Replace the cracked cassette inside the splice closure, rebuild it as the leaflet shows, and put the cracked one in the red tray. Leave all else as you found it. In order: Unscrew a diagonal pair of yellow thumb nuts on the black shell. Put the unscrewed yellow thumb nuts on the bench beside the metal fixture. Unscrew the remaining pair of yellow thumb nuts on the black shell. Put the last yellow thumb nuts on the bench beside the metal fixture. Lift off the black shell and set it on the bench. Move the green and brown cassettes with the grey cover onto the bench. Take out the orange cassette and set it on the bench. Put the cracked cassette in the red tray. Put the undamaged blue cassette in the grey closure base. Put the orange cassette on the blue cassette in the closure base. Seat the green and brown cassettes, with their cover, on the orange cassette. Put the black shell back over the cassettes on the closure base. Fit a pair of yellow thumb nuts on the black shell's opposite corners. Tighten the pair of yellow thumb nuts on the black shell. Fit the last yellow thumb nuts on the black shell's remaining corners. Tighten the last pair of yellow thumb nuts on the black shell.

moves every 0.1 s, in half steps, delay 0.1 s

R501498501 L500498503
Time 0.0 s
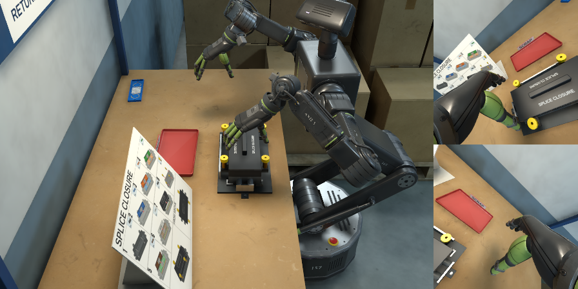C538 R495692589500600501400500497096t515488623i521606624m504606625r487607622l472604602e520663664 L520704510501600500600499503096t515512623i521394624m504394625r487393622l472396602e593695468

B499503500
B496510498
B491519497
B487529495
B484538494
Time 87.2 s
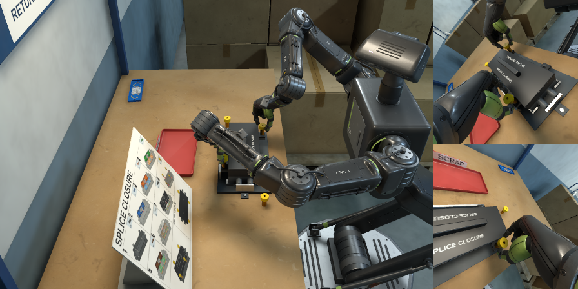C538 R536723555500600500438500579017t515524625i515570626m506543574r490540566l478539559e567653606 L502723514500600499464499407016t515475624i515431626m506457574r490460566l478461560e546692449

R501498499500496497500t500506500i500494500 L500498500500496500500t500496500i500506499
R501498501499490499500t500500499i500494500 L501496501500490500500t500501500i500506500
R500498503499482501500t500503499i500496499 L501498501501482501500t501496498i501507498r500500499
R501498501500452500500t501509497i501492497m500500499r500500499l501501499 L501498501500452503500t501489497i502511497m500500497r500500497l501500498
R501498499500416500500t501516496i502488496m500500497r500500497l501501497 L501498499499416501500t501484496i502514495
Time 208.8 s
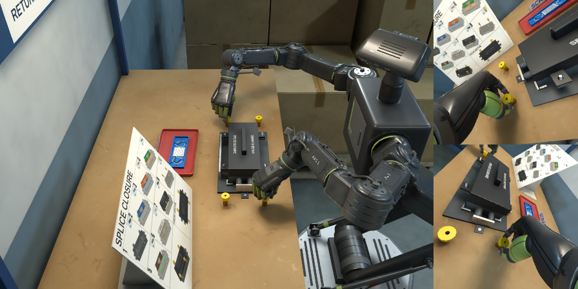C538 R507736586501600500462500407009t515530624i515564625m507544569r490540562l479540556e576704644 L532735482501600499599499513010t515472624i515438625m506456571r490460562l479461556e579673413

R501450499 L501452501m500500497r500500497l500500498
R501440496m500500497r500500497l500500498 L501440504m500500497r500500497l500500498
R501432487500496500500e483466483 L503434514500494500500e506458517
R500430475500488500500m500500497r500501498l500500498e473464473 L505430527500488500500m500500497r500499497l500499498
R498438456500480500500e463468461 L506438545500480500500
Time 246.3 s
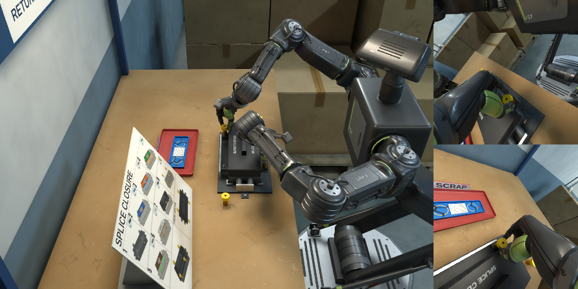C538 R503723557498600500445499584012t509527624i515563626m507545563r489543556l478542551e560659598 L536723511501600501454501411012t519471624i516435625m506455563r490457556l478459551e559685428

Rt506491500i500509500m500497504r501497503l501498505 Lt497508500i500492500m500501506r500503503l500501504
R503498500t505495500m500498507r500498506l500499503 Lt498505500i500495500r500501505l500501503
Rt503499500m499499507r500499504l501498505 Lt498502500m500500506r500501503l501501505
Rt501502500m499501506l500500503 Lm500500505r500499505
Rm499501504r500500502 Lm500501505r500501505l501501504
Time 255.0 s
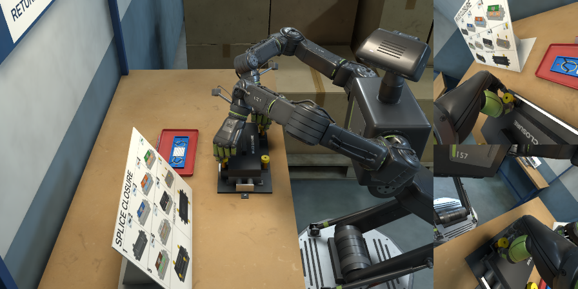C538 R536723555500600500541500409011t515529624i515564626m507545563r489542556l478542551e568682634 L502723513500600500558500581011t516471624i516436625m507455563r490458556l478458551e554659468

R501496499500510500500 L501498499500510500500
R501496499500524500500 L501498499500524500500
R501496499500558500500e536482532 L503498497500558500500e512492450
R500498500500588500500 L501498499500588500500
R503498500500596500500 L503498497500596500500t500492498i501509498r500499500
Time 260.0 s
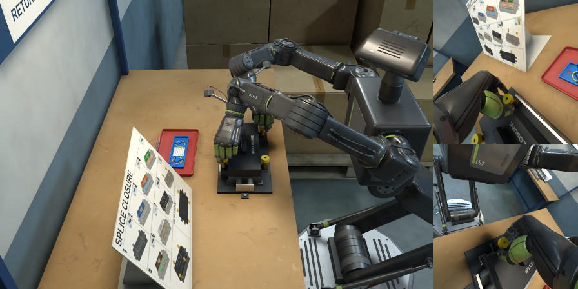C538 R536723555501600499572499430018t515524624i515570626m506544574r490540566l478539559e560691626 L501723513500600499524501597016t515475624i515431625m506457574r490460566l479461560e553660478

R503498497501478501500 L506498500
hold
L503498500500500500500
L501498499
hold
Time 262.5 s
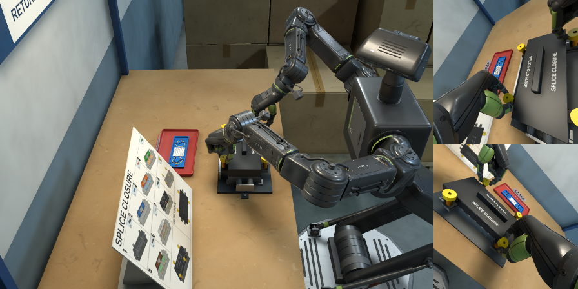C538 R536723555501600500400501502010t515529624i516563625m506545563r490542557l478542551e574661629 L502723513500600499548499412009t516470624i515436625m506455563r490459557l479459551e558678432

R500498500501594501500e474448404 L501498499501594499500
R501498499501600501500e478452397 L500498500501600499500r500498499
R501500499500606500500 L500498500501604499500
R500500500501610499500t504514496r500501500e486470400 L500498500501610499500
R500500500501610499500e495472405 L500498500499610499500
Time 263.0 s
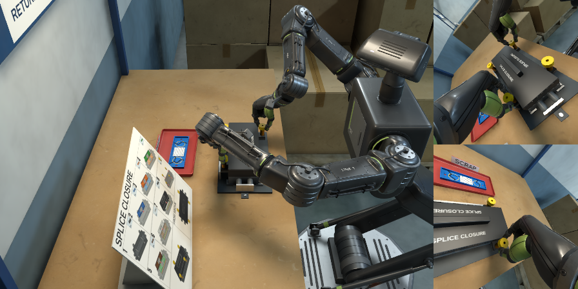C538 R536723555500600501444500583010t513529624i516562625m506545563r489542556l478542551e568650603 L502723513500600500457500410009t516469624i515435625m506455563r490457556l478458551e547688450

R501498499500582500500 L503498500500582497500
R501498499500538500500 L504498501500538497500t499489497i503516495
hold
hold
R501498499499498499500t505514496i501489497 Li502514496
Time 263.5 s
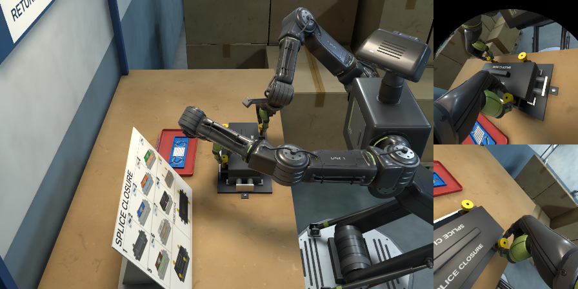C538 R536723555500600502478498597010t514529624i516563625m506545563r490543556l478542551e568648595 L502723513501600500427501431010t514470624i516436625m506455563r490457556l478458551e544688463

R500498500499494499500t503507499i501495499 L501496501500494500500t501494498i501507498
R500496500499484499500t500499500i501500500 L501496501499482501500t501500500i500499500
R500498500499448499500t499497500i500502500 L500496500499446501500t501502500i500497500
R501498499499410499500t500496500i500504500e518498562 L500496500501410501500t501504500i500496500e530496392
R504498499499394499500 L503498500501392501500t500503500
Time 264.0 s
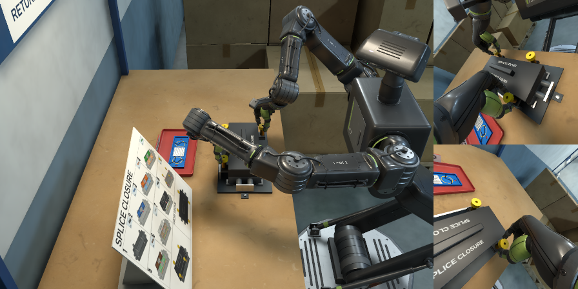C538 R536723555500600501443499582015t514525624i516565625m506545563r490543556l478542551e570648602 L501723513500600499458499409014t515472624i516432626m506455563r490457556l478458551e547688450

R506498500499390499500e525518597 L506496500503390500500
R503498500499396499500m500499502r500499502l500499501 L503496503503396500500t500501500m500500501e546468425
R501498501500404500500t501500500i500501500m500499506r500498503 L500498503503404500500t500501500m500501505r500501502l500501501e543448450
R501498501500412500500i499501500r500497504l501498505 L501498501501410501500i499500500m500501506r500502506l500502505
R501500501499416499500i499501500m500500506r500499506l500500504 L503498500501414501500t500501500m500500506r500502505l500501504
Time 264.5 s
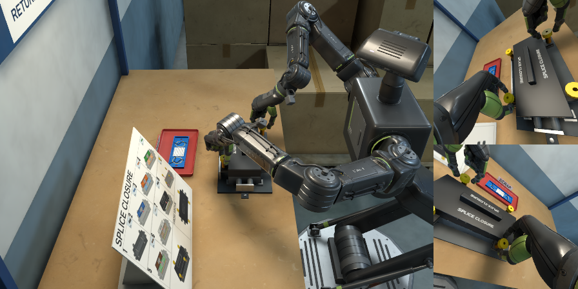C538 R536723554500600501400500502017t514524624i516568625m506544568r490541559l478540553e577656627 L502723513500600499549499413016t515474624i516431625m506456567r490458558l478459552e558677432

R501498501499418499500m500500502l501499503e528552572 L501496501503418500500m500500506r500503505l501501506
R501498501499416499500m500500502r500500504l500500502 L501498501501416499500m500501505r500502503
R503500500499416499500m500500502 L501498501500414500500m500501504r500501503l501501504e507436541
R500498500499416499500r500500502l500500502 L501496501500416500500l500500502
R500498500499418499500m500500502e490564524 L501496501500416500500l500500501
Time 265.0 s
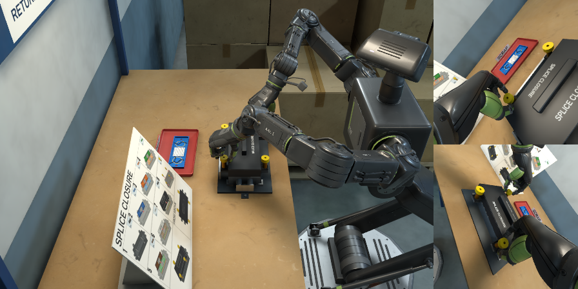C538 R536723554501600501423501436017t514524624i515569625m507544571r490540565l478540557e581668640 L502723513500600500594500466016t514475624i515431625m507457573r490461564l479461559e562664436

R501498499499418499500m500500502e475582514 L501498499500416500500r500499501e492460571
R503498500500412500500m500500502l501500501e458594498 L501498499501412499500r500499501
R501498501500402500500e447582476 L501498501501402499500r500499501
R503500500499394499500 L503498500500394500500
R503500497499390499500 L503496500499390499500r500500501e464524588
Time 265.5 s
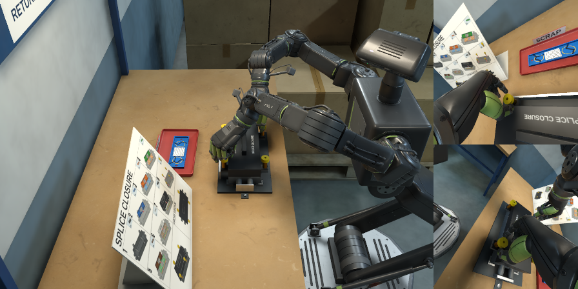C538 R536723555501600501507501400017t514524624i515569625m507543574r490540566l479540559e570691639 L501723513499600500582500557016t514475624i515431625m507457574r490460565l479461559e559654461

R503498497500390500500 L504498499500390497500
R500498497501388501500e441502420 L504504496501390496500e473536588
R503498497500412500500 L504502499500414497500
R503498497501458499500 L504498501500458500500t501500500
hold
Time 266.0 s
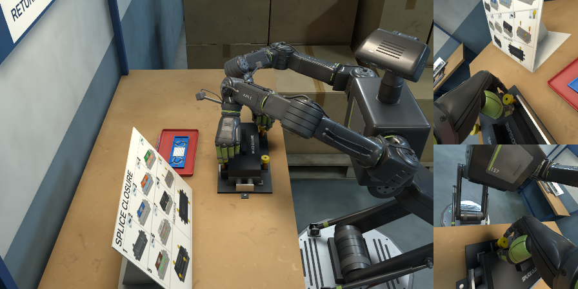C538 R536723555501600499577499436017t514524624i515569625m507543574r490540566l479540559e558693623 L501723513500600500516500599017t515475624i515431625m507457574r490460566l479461559e553662479

hold
R501498499501500501500
R501498499t500505500i500495500 L503500500t500490500i500505500
R501498499500504503500e503488503 L504500499500502497500
R504498499501508504500t500505500i500495500e506490508 L504500499500508497500t500496500i500506500e503494500
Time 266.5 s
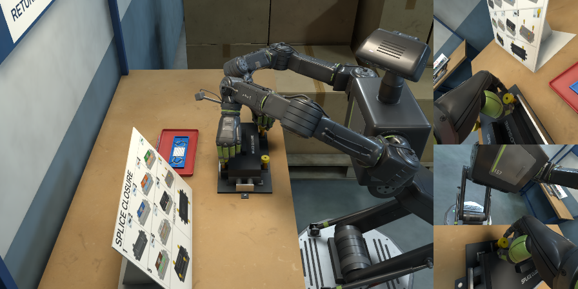C538 R536723555500600500577500436012t515528624i515566626m507543574r490540566l479540559e558692623 L502723513500600500516500599011t515471625i515434626m507457574r490460566l479461559e553662479

R503498500501514501500t500505500i500499500 L503498497499514499500t500499500i500502500
R501500499500538500500t501503499i500496499 L503498497500538500500t500494498i501507498r500500499
R501500499500576500500t502508498i501491498m500500499r500500499l500500499 L503500497501576499500t499488496i502512496m500500497r500500497l500500498
R501498499500600503500t502512496i502485495m500500497r500500497l500500497e556488572 L503498497501600501500t499484495i502515495l501500497e519478418
R501498499500608503500t502514496i502484495 L501498499501608501500i502514496m500500497r500500497
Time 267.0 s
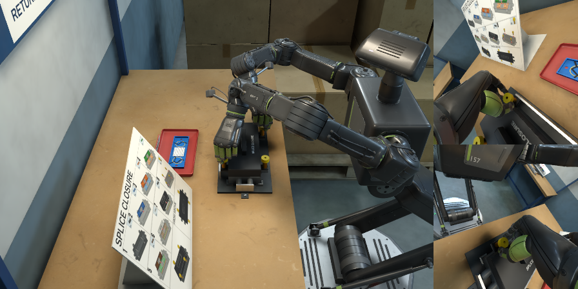C538 R536723555499600502535502406010t515530624i515565626m507544573r490540565l479540558e566691634 L502723513501600499563500578009t516470624i515436625m507457572r490460564l479461558e555657468

R501498499499606501500m500500497r500500497 L501498499501606501500t500485496m500500497r500500497l501499498e519498404
R501498499497600500500m500500497r500500497l501501498e554464545 L501496499501598501500m500500497r500500497l500500498
R501498499497594503500i502486496m500500497l501501498 L501496499501592501500m500500497r500500497l500500498
R501498499500590503500m500500497r500500497l501501498e530456512 L501498499501590499500
R501498499499588501500m500500497l500500498 L501498499501588499500m500500497r500499497l500499498
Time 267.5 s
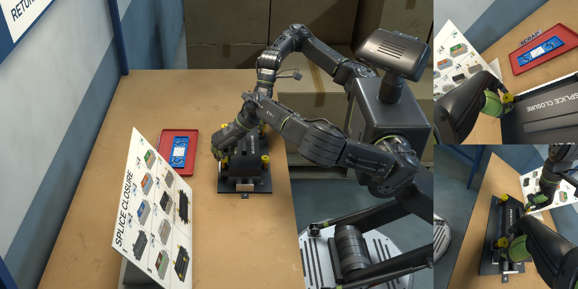C538 R536723555499600501447501415009t515530624i515564625m507544568r490540560l479541554e578681644 L502723513502600499600498497009t516469624i515435625m507456568r490460560l479460554e560661444

R501498499499588501500m500500497r500501497l500500498 L501498499503586500500e511540438
R501498499499586501500 L501498499503586500500
R500498500499586501500m500500497r500501498l500501498 L501498499501584501500t500487496m500499497r499499498l500499498
R500498500499586501500 L501498499501584501500t500488496i502513496
R501498499499586501500e467448431 L501498499500584500500t500492498i501509498
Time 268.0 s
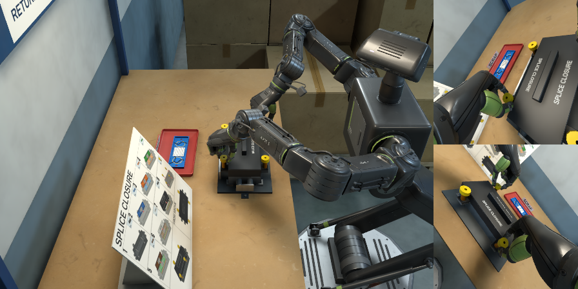C538 R536723555499600501402500479010t515529624i515564625m507544563r490541557l478541551e575670635 L502723513501600499567499426009t515469624i515435625m507456563r490459557l478459552e560674432

R500498500500588500500m500501499r500501499 L500498500500588500500t500494498i501508498r500498500
R500498500500592500500e469444408 L501498501500592500500t500492498i501509498
R501498501500596500500 L503498500503596500500t501490497i502511497
R501498501500602500500e474462401 L503498500503602500500t501488497i502512497r500499499
R503500500501608499500e492448394 L501498501500608500500t501490497i502510497
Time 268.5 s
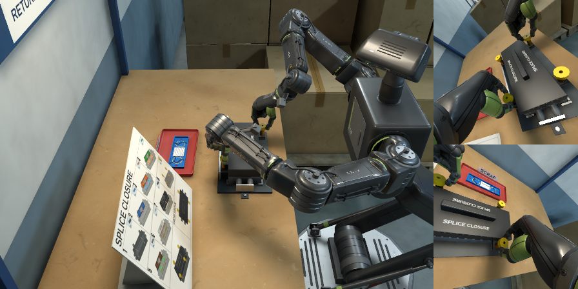C538 R536723555499600500422499562010t514529624i515563625m507545562r490542556l478542551e567657612 L502723513501600500486500401010t515470624i515435626m507455563r490457556l478459551e550687442

R503498500500610500500e506444394 L503498503500610500500t500494499i501507498
R503498500500600500500 L504498501500600500500t500493498i501508498m500500501r500500501
R503498500500560500500 L504498501500560500500t500491498i501509498
Rt504515496r499501499 L504498501499520501500t501488497i501510497m499500500r499500500
R503498500501504499500 Lt502486496i502511497
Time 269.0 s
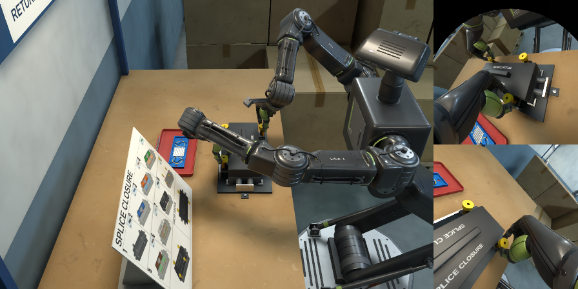C538 R536723555499600501477499597010t513529624i515563625m507545562r490542556l478542551e567650596 L502723513502600501427502432010t515471624i515436625m507455563r490457557l478459551e544688463

Lt502484496i502512497r500500499
Li502512496
R501498499499498499500t503510497i501491497 L501498501497498500500t501489497i501509497
R503496500499494499500t501503499i500497499 L501496501499494501500t500497499i500503499
R503496500499482499500t500499500i500501500 L501496501499482501500t500502500i500499500r499500500
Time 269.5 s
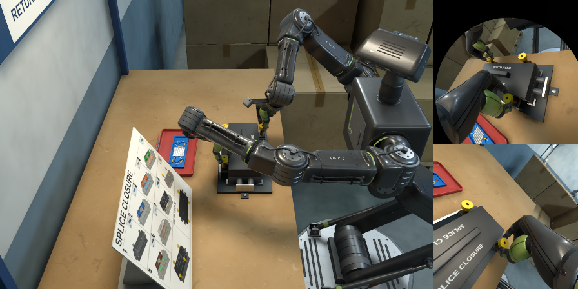C538 R536723555499600501476499597011t514528624i515564625m507545562r489543556l478542551e567650596 L502723513502600500428502431011t515471624i515436625m506455563r490457556l478459551e544688463

R501496499499448499500t500497500i500503500e512496531 L501496499497446503500t500503500i500496500
R501498499500416497500t500496500i500504500 L501498499499414501500t500504500i500496500e529494396
R503498500501402499500 L503496497500402500500
R504498501500400500500t500499500m500499503r500499502l500499502e521514585 L503496500500400500500m500500501r500500501l500500501
R503498503500402500500t501500500i500501500m500499506r500499504l500499503 L500498503500400503500m500501504r501502502
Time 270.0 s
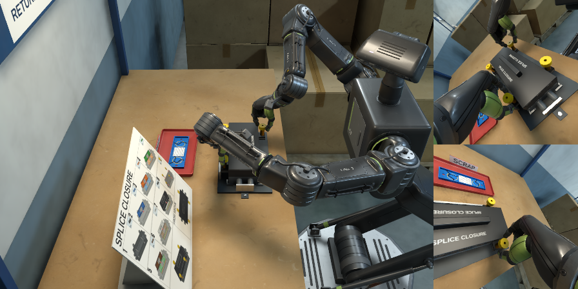C538 R536723555500600501423499564017t514524624i515568625m507545562r489543556l478542551e570650607 L502723513501600499483500402017t515476624i515432625m506455563r489457556l478459551e549687445

R501498501500402500500m499500507r501497505l501497504 L500498503500400503500m500501507r500501504l501502505
R501498501501408499500m499500506r500499506l501499505e529544590 L501498501501406501500m500502505r500502506l500501504e539450463
R501498501501416499500m500500502r500500504 L501498501501414501500m500500506r500501505l500501502
R503498500500418500500m500500502r500500504l500500503 L503498500501416501500m500499505r500499503l501501503e525436503
R503500500499418499500m500500502r500500502 L503498500500416500500r500500502
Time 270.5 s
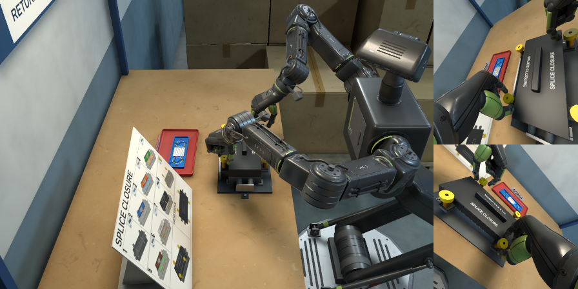C538 R536723554500600501403500475017t514524624i515569625m506544570r490541564l479540558e579663634 L502723513501600499570499429017t515476624i515431625m506457572r490459563l478460556e560672432

R501500501499418499500r500500502l500500502e522548552 L501496501500418500500r500500502l501500504
R501500501500418500500m500500502r500500501 L500498500500418500500m500500501r500501502l500500502
R500498500500416500500m500500502e499554527 L500498500500416500500
R501498499500414497500m500500502e476578513 L501498499500412500500
R500498500500410497500e460592500 L501498499500410500500
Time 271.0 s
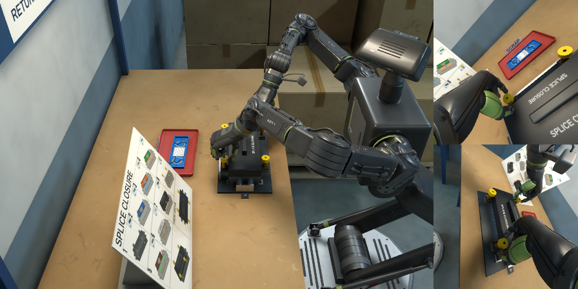C538 R536723554500600501450501414017t514524624i515569625m506543573r490540566l478539560e579678643 L502723513501600500600499500017t515476624i515431625m506457574r490460566l478461559e560659445

R501500501500406500500 L501498501500406500500e487470588
R503500500500402500500 L503498500500402500500
R504498499500400500500 L504496499500400500500
R503498497500400500500 L504498499500400497500
R500498497503400500500 L503500500500400497500
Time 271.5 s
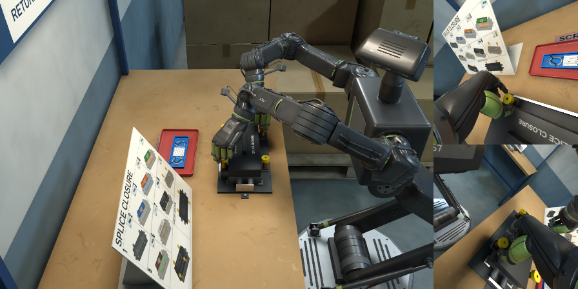C538 R536723555500600500537500407017t514524624i515569625m506543574r490540566l478539560e566691634 L502723513500600500561500579017t515476624i515431625m506457574r490460566l478461559e556656468

R501498499503402500500e448498427 L503500500500402497500
R503498497501430499500 L504500499500430497500
R503498497501470501500 L506498500500470500500
L504498499
hold
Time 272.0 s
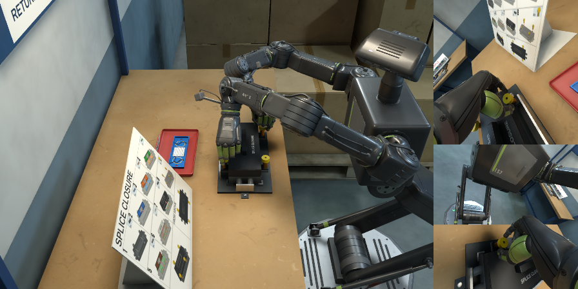C538 R536723555499600500578500437017t514524624i515569625m506543574r490540566l478539560e559691624 L502723513500600500515500599017t515476624i515431625m506457574r490460566l478461559e553661480

Rt501502500i500498500 Lt501497500i500502500
R500498500501502499500t500505500i500494500 L501498499501502499500t500495500i500510500
R501498499501504499500t501505499i501495499m500500499l501500499 L501498499501504499500t500495500i500505500
R501498499501508499500t500504500i500495500m500500501l501500500 L503498497500510500500t500495500
R501498499500516500500t500501500e507492510 L503498497500516500500i501505499
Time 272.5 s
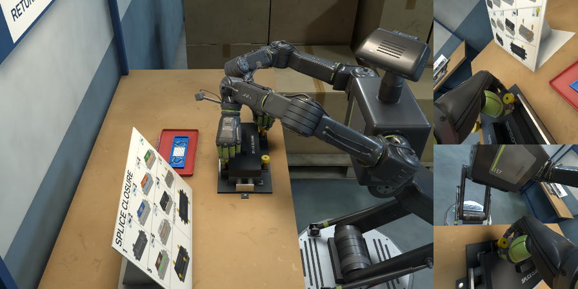C538 R536723555500600501575500434012t515528624i516566625m506543574r490540566l479539559e559691624 L502723513501600500519500598012t515473625i515435626m506457574r490460566l478461559e553661479

R503498500500546500500t501507499i501492498m500500499r500500499l500500499 L501498499500544500500t500491497i501510497m500500498r500500498l501500499
R503498500500582500500t502512497i502487496m500500497r500500497l500500497 L501498499500582500500t500488496i502513496m500500497r500500497l501500497e516474440
R501498499501602501500t502513496i502486495 L501498499500604500500t500493498i501508498m500500497
R501498499500610503500t502513497i501486496m500500497r500500497l501500497e563478567 L501498499501608501500m500500497r500500497l501500497e520488405
R500498500500608503500m500500497r500500497 L501498499501606501500t500492498i501508498m500500497r500500497
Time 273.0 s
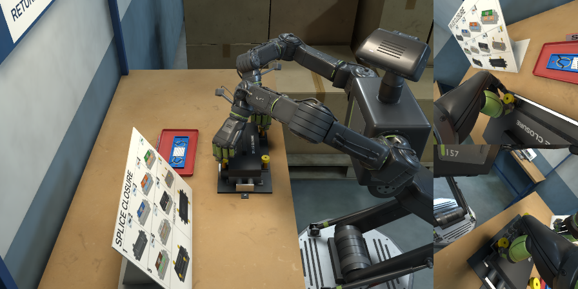C538 R537723555501600502512502401009t514529624i515564625m507543571r490540563l479540556e570687638 L502723513501600499580499560011t516473624i515436625m506456571r490460562l479461556e557656462

R500498500499604501500m500500497l501501498e558450540 L503498500501602501500t500490497i502510497m500500497l501499498
R499498499499598501500m500500497r500500497l500500498e554418519 L501498499501596501500t500488497i502512497m500500497r500499497l500500498
R500498500500590503500t502513496i502486496m500500497l500500498e544414501 L501498499503588500500t500487497i502513496m500500497l500500498
R500498500500584503500m500500497r500501497l500500498 L501498499501582499500t500486496i502515495m500500497r500499497l500500498
R500498500500582503500 L501498499500582500500m500500497l500499498e508542443
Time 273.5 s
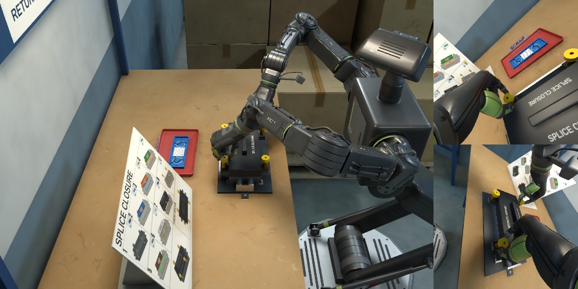C538 R537723555501600501431501428009t515529624i515564625m507544566r490540559l479540553e582670642 L502723513501600499597499476010t516471624i515436626m506456566r490459558l479461553e560664439

R500498500499584501500m500500497r500501498l500501498 L501498499503584500500r500499498
R501498501499586501500e488442449 L501498499503584500500m500499498l500499499
R501498501501586501500 L501498499501584499500
R501498501501584501500i502487496m500501499r499501499l500501499 L501498499501584499500r500499499l500499499
R501498501500588500500e475450414 L501498499501586499500
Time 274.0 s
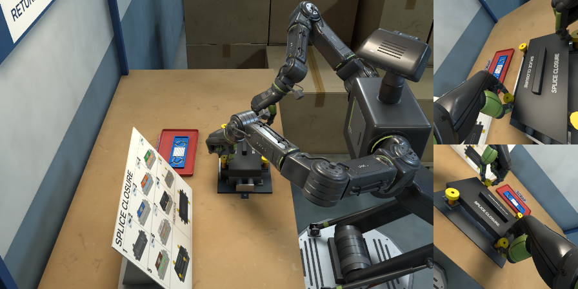C538 R536723555501600501400501498010t515529624i515563625m507544563r490541557l478541551e578655628 L502723513500600499551499414010t516470624i515436625m506455563r490458557l478459551e558678432

R501498501500592500500 L501498499501590499500
R501498501501596501500 L503498500500596497500t499488497l500499500
R501498501501602501500e476470398 L501498501500604497500
R503498503500608500500e486470397 L501498501500608497500
R504498501500610500500 L503498500501610499500
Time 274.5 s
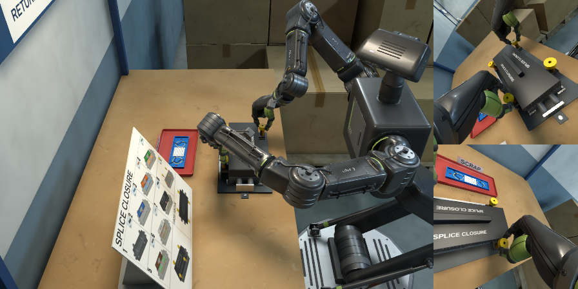C538 R536723555501600501440500580010t515529624i515563625m507545563r490542556l478542551e572645601 L502723513500600499462500407010t515470624i515435625m506455563r490457556l478458551e547688448

R503498500501592501500 L503498500501594499500
R503498500501550501500 L503498500500552497500
hold
hold
hold
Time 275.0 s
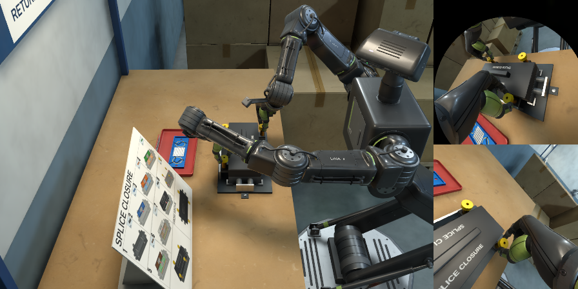C538 R536723555500600501478499598010t514529624i515563625m507545563r490542556l478542551e570646593 L502723513501600500427501432010t514470624i515436625m506455563r490457556l478458551e544688463

R501498501500494500500t501509498i501492498r500501500 L503496500499494501500t501493498i501510497
R501496501499484499500t500501500i500499500r500501500 L503496500499484501500t500499500i500502500
R503496500499452499500t500498500i500502500r500499500e513494530 L503496500500452500500t500502500i500498500e514496440
R503498500499418501500t500497500i500504500r500499500 L501496501500418500500t501504500i500496500
R503496500499402501500t499497500 L503496500500402500500
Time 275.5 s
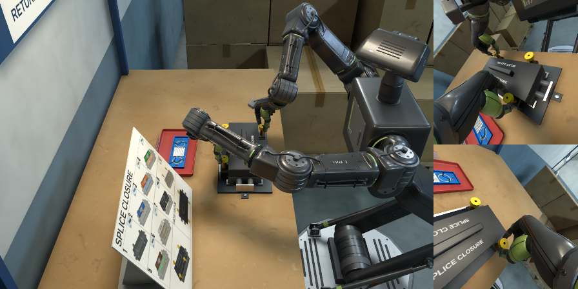C538 R536723555501600500446500584014t515526624i515566626m507545563r490542556l478542551e572645599 L502723513501600499454499411013t514472624i515433626m506455563r490457556l478458551e547687451

R501498501500400500500e521512585 L503496500501400501500e543486405
R500500503500402500500t500499500i500502500m500499503r500499502l500499501 L501498501501400501500
R501498501500404500500m500500506r500499504l500499503 L503498503503400500500
R503498500500408500500m500498507l501497504e524544596 L501498504503406500500m500501504r500502502l500501501e538448461
R501498501499414499500m499500506r500500506l501499505 L503498503501414501500m500500506r500502506l501502505
